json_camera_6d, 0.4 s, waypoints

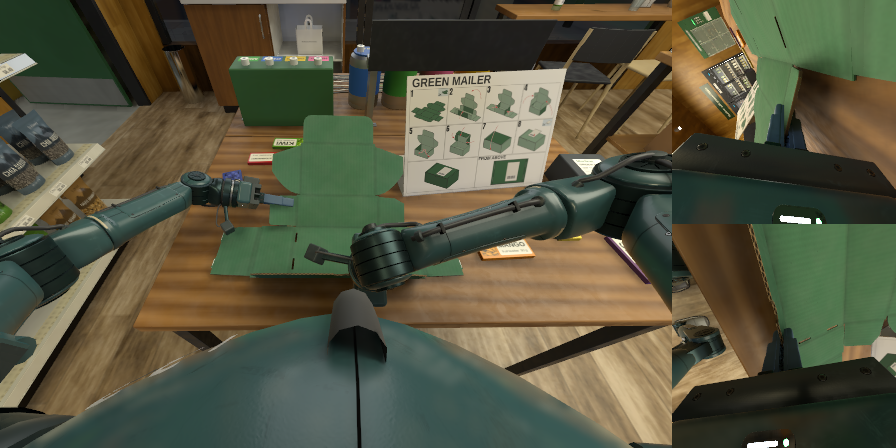R 49 100 502, -2 28 96, 0 -96 28, 3. L -121 -54 653, 93 13 35, -36 5 93, 3. Base. Head 3 50. Camera 516, 0 -64 -77
{"right": {"position": [0.049, 0.100, 0.502], "rotation": [-1.000, -0.004, -0.019, -0.002, -0.959, 0.283], "gripper": 0.003}, "left": {"position": [-0.121, -0.054, 0.653], "rotation": [-0.102, 0.991, -0.087, -0.356, 0.045, 0.933], "gripper": 0.003}, "base": [0.000, 0.000, 0.000], "head": [0.057, 0.876]}

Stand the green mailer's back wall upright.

{"right": {"position": [0.051, 0.114, 0.505], "rotation": [-1.000, 0.009, -0.003, -0.010, -0.991, 0.136], "gripper": 0.000}, "left": {"position": [-0.125, -0.048, 0.641], "rotation": [-0.144, 0.966, 0.214, -0.244, -0.244, 0.938], "gripper": 0.000}, "base": [0.000, 0.000, 0.000], "head": [0.056, 0.874]}
